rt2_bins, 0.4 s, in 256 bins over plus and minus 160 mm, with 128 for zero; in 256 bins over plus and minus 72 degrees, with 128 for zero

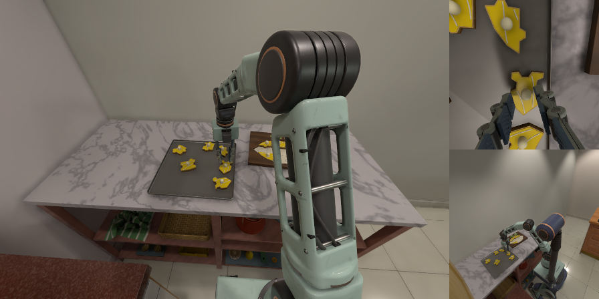R 520 171 66, 1 0 -100, 21 -98 1, 32. Base. Camera 3 140 583, 74 5 -67, 6 -100 0

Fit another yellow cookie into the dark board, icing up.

0 127 128 111 128 128 128 196 128 128 128
